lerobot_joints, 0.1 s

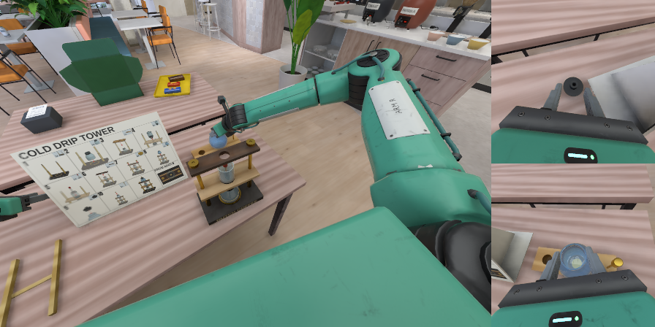R joints 101 32 -122 96 -130 31 66, 731 -95 882, 63 35 -69, 49 -87 1, 50. L joints 81 80 -103 87 -72 24 -25, 644 579 832, 69 -21 -69, -29 -96 0, 44. Torso joints 576. Base. Camera 128 -23 1362, 61 -21 -77, -33 -94 0
{"right_j1.pos": 101.0, "right_j2.pos": 32.0, "right_j3.pos": -121.8, "right_j4.pos": 96.5, "right_j5.pos": -130.3, "right_j6.pos": 30.6, "right_j7.pos": 65.6, "right_grip.pos": 46, "left_j1.pos": 80.7, "left_j2.pos": 80.4, "left_j3.pos": -102.6, "left_j4.pos": 86.7, "left_j5.pos": -71.7, "left_j6.pos": 23.5, "left_j7.pos": -24.6, "left_grip.pos": 40, "t1.pos": 575.6, "forward.pos": 0.0, "left.pos": 0.0, "turn_left.pos": 0.0}

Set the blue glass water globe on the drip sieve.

{"right_j1.pos": 101.1, "right_j2.pos": 32.0, "right_j3.pos": -121.7, "right_j4.pos": 96.6, "right_j5.pos": -130.4, "right_j6.pos": 30.9, "right_j7.pos": 65.6, "right_grip.pos": 37, "left_j1.pos": 80.7, "left_j2.pos": 80.4, "left_j3.pos": -102.6, "left_j4.pos": 86.8, "left_j5.pos": -71.7, "left_j6.pos": 23.5, "left_j7.pos": -24.6, "left_grip.pos": 40, "t1.pos": 575.7, "forward.pos": 0.0, "left.pos": 0.1, "turn_left.pos": 0.0}
